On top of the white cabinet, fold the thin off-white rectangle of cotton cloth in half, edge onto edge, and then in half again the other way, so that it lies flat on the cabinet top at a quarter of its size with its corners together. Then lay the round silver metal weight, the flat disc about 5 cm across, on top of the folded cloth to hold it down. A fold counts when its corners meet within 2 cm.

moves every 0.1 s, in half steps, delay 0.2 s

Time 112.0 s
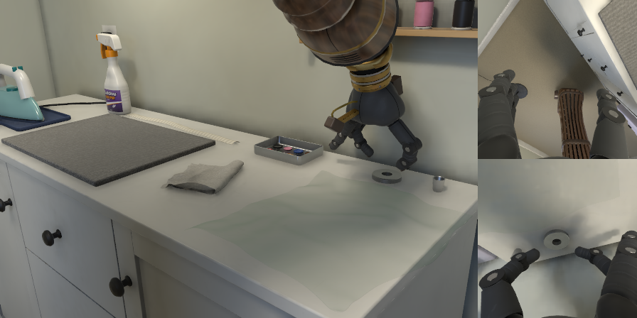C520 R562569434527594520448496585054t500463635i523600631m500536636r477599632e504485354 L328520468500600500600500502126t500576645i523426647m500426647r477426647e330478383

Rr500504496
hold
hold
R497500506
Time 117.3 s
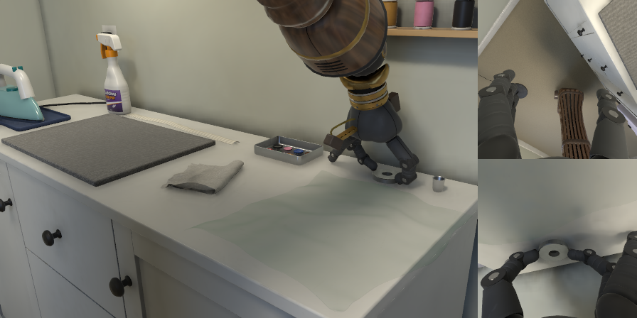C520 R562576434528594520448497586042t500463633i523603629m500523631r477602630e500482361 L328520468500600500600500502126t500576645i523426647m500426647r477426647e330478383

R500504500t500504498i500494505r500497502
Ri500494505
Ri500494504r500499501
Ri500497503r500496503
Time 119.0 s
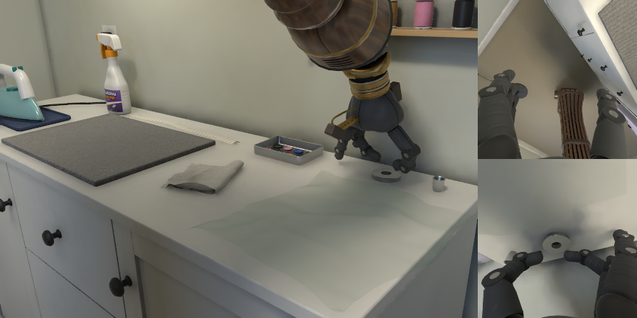C520 R562570434528594520448497586029t500470629i523591638m500518629r477590639e503485354 L328520468500600500600500502126t500576645i523426647m500426647r477426647e330478383

Rt500506500m500495500
Rt500505500m500495500
Rt500504500i500501499m500495500
Rt500504500m500495500
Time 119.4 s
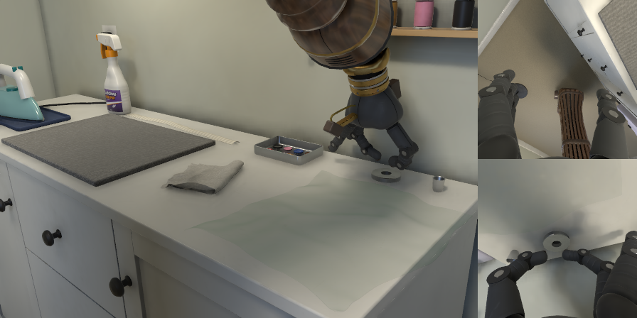C520 R562570434528594520448497586018t500478629i523602630m500513631r477602630e503485354 L328520468500600500600500502126t500576645i523426647m500426647r477426647e330478383

Rt500505500m500495500
Rt500505500m500495500
Rt500505500m500496500
Rt500505499m500497500
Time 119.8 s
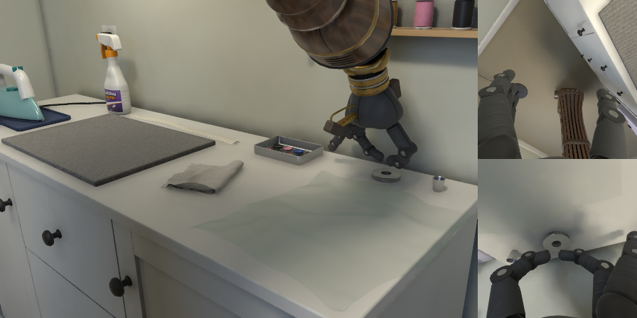C520 R562570434528594520448497586008t500482630i523603629m500508631r477602629e503485354 L328520468500600500600500502126t500576645i523426647m500426647r477426647e330478383

R499498499t500505499 L500500500
Rt500505499e504510493 L500506500e500508500
R501498499t500505500e507520487 L500516500e500518500
Rt500505500e512528483 L500524497e500528500
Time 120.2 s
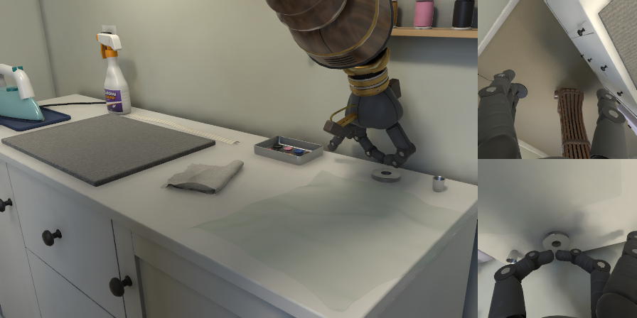C520 R562570434528594520448497585000t500487629i523603629m500504631r477602629e503485354 L328520468500600500600500502126t500576645i523426647m500426647r477426647e330478383

Rt500505500e513532482 L500528500e500532500
R500498500t500501499m500497499e513534482 L500532500e500534500
Rt500501498i500496504m500495497r500496504e515532483 L500534500e500534500
Rt500501498i500494505m500495497r500494505e512528486 L499530499e500532500
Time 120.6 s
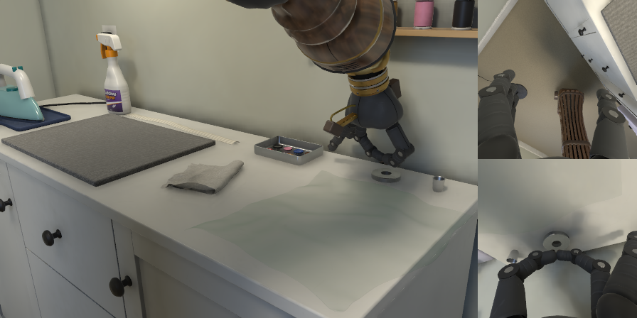C520 R562570434528594520448497585000t500491630i523603629m500506631r477602629e506493349 L328527468500600500600500502126t500576645i523426647m500426647r477426647e330485383

Ri500494505r500494505e510524490 L499526499e500528500
R500500500 L500518500e500520500
Ri500496503r500496503 L501510499
Ri500496503r500496503
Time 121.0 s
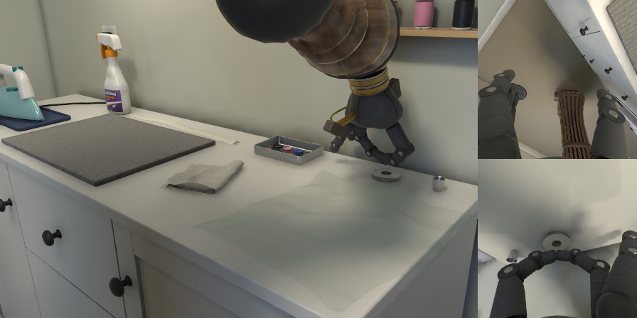C520 R562570434528594520448497586000t500490629i523597634m500504631r477597634e508498347 L328533468500600500600500502126t500576645i523426647m500426647r477426647e330492383

Ri500496503m500497498r500496503
Ri500497502r500497502
Rt500501499
Ri500498501r500498501
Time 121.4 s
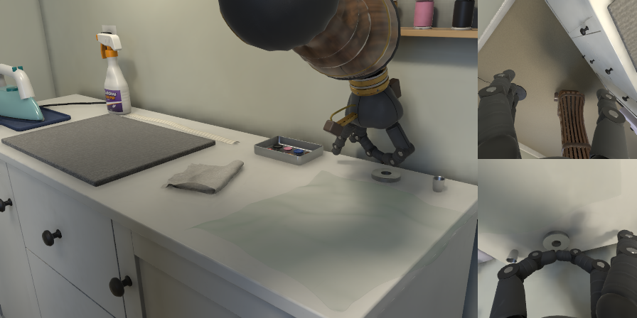C520 R562570434528594520448497586000t500490629i523592637m500504631r477592638e508498347 L328534468500600500600500502126t500576645i523426647m500426647r477426647e330492383

R501500499499500501500t500498500i500500499m500501500r500500499
R504500502496498504500t500488504i500505496m500513504r500505496
R504500504494496508500t500476506i500509493m500528506r500510493
R504500504493494510500t500473505m500531505r500511492
R504500504493494510500i500506496
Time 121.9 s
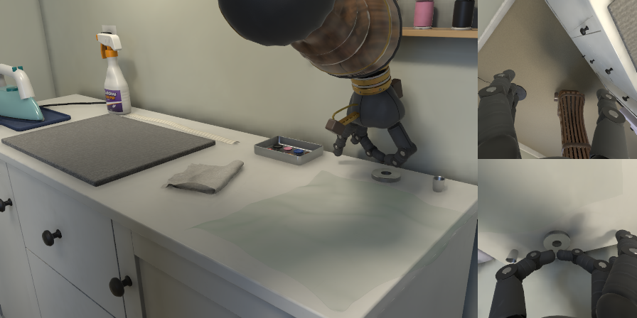C520 R562570434524595518447497585015t500482632i523595635m500515634r477596635e508497350 L328534468500600500600500502126t500576645i523426647m500426647r477426647e330492383

R504498504494496508500t500488501i500504497
R503498503496498507500t500495500i500503498m500504500
hold
Ri500502498
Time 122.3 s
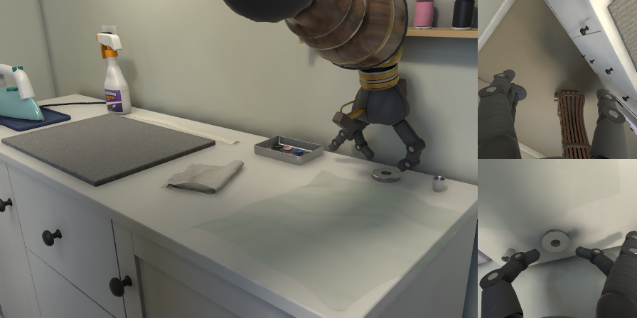C520 R563570435518597515444498583055t500463634i523602630m500536636r477602630e507493356 L328534468500600500600500502126t500576645i523426647m500426647r477426647e330492383

Ri500501499
hold
Ri500501499
hold
Ri500502498
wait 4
R499500501
hold
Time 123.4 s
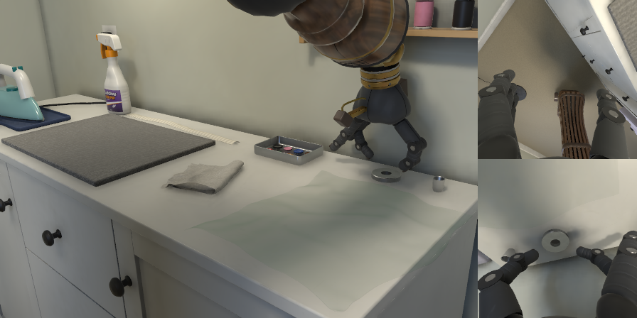C520 R563570435517597514444498583057t500462635i523601631m500537636r477602630e507492358 L328534468500600500600500502126t500576645i523426647m500426647r477426647e330492383

R499498501
hold
hold
R500500500
R500506497
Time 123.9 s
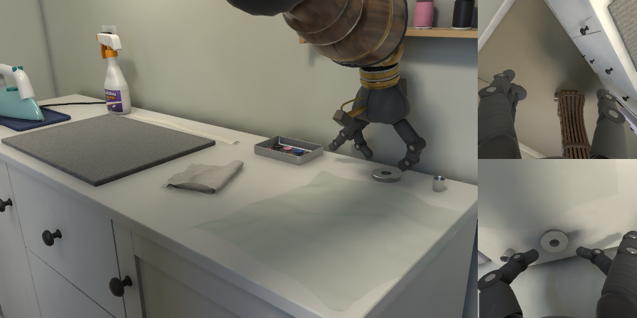C520 R563570436517597514444498583057t500462635i523601631m500537636r477602630e507492358 L328534468500600500600500502126t500576645i523426647m500426647r477426647e330492383

R499512496
R499514496
R497510497
hold
